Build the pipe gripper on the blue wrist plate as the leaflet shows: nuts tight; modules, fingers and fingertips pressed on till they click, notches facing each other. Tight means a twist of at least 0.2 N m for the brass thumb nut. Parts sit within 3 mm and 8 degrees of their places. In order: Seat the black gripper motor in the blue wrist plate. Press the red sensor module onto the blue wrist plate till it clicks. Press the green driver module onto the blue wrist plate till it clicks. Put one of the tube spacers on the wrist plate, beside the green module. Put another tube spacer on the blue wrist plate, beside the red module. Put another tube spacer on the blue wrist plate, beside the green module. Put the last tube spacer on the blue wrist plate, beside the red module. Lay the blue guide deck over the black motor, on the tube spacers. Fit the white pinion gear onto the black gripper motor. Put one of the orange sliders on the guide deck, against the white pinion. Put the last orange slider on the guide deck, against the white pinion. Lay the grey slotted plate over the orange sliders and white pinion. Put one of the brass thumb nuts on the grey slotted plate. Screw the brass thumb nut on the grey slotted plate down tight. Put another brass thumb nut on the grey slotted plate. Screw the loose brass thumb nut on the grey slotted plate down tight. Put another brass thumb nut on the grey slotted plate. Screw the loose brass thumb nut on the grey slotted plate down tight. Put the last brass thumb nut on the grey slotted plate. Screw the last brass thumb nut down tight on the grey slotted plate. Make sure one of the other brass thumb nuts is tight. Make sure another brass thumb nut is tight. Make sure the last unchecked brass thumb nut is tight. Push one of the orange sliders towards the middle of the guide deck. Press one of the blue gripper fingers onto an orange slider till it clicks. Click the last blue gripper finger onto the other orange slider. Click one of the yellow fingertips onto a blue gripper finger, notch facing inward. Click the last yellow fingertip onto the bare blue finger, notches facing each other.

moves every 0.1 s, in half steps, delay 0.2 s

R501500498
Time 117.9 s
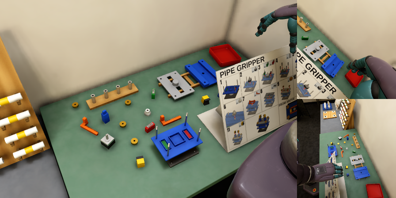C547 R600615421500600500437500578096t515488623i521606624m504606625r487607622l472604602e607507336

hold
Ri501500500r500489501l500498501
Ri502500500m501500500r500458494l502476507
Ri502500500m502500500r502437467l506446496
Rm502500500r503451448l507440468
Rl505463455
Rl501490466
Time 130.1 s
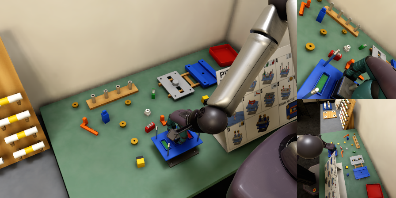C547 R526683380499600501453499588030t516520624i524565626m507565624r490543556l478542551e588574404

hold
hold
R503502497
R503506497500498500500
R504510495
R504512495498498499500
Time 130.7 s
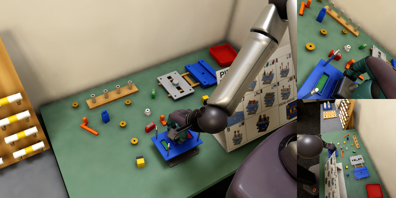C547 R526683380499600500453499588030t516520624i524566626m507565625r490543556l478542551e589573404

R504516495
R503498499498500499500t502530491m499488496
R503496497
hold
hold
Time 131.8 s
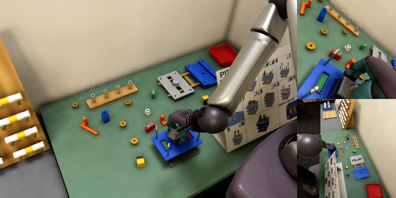C547 R526683379499600500452499588030t515520624i524566626m506566625r490543556l478542551e588573403

hold
hold
hold
hold
hold
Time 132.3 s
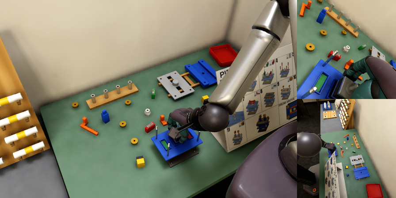C547 R526681379499600500452499588030t515521624i524566626m506566625r490543556l478542551e589571403

hold
R501498498
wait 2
R499502497497498501500t501530491
R498504499496496500500
R497508501
R500510500
R501512498
R501514498
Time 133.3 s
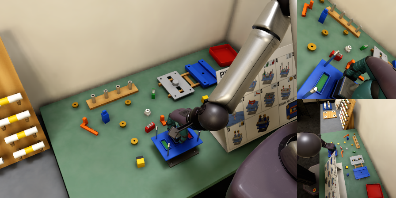C547 R526682379499600498451501587030t514521624i524566626m506566625r490543556l478542551e589571403

R503514499
R501498498
Rt504530491m500489497
hold
hold
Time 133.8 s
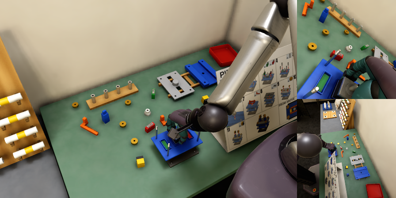C547 R525683379499600499451501587030t514520624i523565625m506566624r490543556l478542551e588572403

hold
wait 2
R503502499
R504506500499498502500
R504510500
R504514500
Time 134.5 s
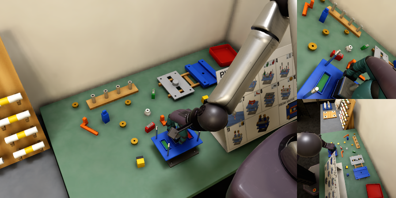C547 R525682379499600498451501587030t514521624i524565625m507566625r490543556l478542551e588571403

R504516500
R503498499
hold
hold
hold
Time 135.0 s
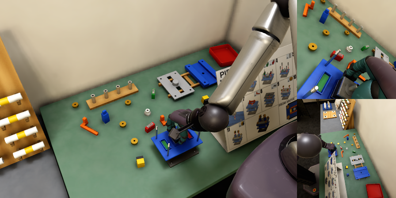C547 R525683380498600499450500587030t515520624i523565625m507565624r490543556l478542551e589572403

hold
hold
R503496499
R504492500
R504488500500502500500
R503486499
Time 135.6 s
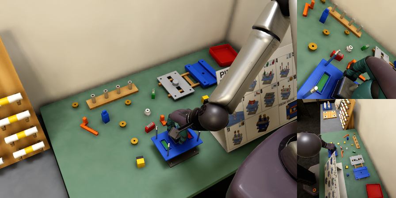C547 R526682379498600498450501587030t515520624i524565625m507566625r490543556l478542551e589571403

R501488498
hold
hold
hold
hold
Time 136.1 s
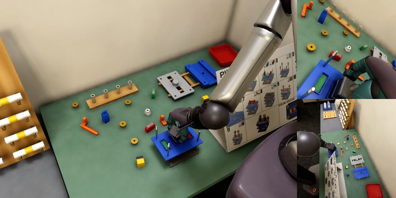C547 R526681380498600498451501587030t514520624i524565625m507566625r490543556l478542551e589569402

R499500497503502497500
R499504497504504495500
R497508497
R499512497501504498500
R501514498
R503514499500502500500
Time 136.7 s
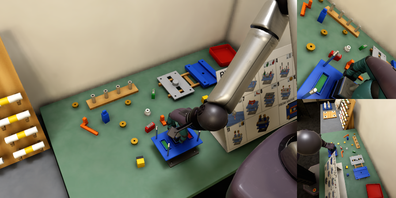C547 R526681379500600500452500588030t514520624i524565625m507566625r490543556l478542551e587570403

R503512499
R501498498
hold
hold
hold
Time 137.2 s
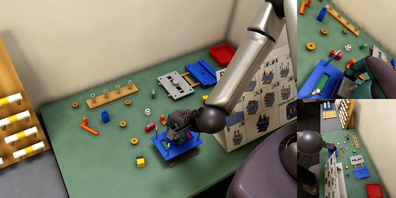C547 R525683380500600500453500588030t515520624i524565625m507565624r490543556l478542551e585572403

hold
hold
hold
R503502499
R503508497t504531490
R503510497
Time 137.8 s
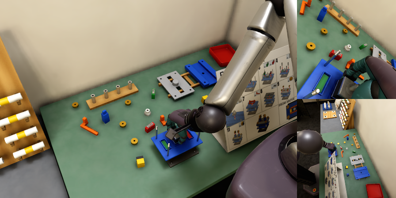C547 R525682379500600500453500588030t515520624i524565625m507566625r490543556l478542551e585571403

R503514497
R503514497
R503498499
Rt504530491m499490498
hold
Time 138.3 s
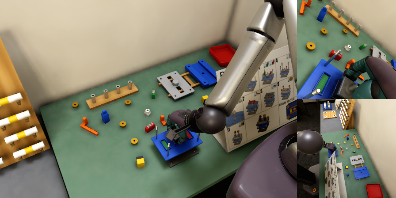C547 R525683380500600501453499588030t515520624i524565625m507565624r490543556l478542551e585572403

R503498499
hold
hold
R505498498499498502500
R507498499497494503500
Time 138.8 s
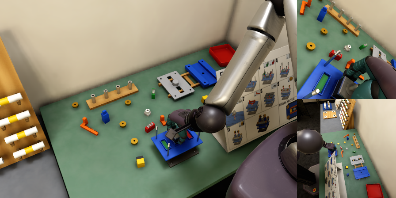C547 R525682379500600500453500588030t516520624i523566625m506566625r490543556l478542551e585571403

R507496499496492505500t502530491
R504498500497494503500
R503500499
R501506498
R501510498
